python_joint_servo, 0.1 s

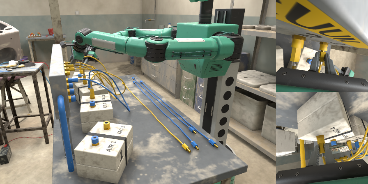R joints 89 54 -95 84 -61 35 -36, 754 -260 940, 52 63 -58, -77 64 0, 15. L joints 91 0 -81 44 -83 55 -132, 815 -138 1004, 35 -60 -72, 0 -77 64, 15. Torso joints 536. Base. Camera 853 1074 1270, -31 -88 -36, -94 34 -1
right.servo_j([1.560, 0.937, -1.657, 1.468, -1.060, 0.613, -0.624])
right.gripper.move(0.015)
left.servo_j([1.588, -0.004, -1.408, 0.771, -1.441, 0.965, -2.300])
left.gripper.move(0.015)
torso.move(0.536)
base.move(0.000, 0.000, 0.000)

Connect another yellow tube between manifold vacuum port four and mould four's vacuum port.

right.servo_j([1.546, 0.903, -1.689, 1.425, -1.075, 0.644, -0.612])
right.gripper.move(0.000)
left.servo_j([1.583, -0.031, -1.409, 0.696, -1.457, 0.929, -2.325])
left.gripper.move(0.000)
torso.move(0.534)
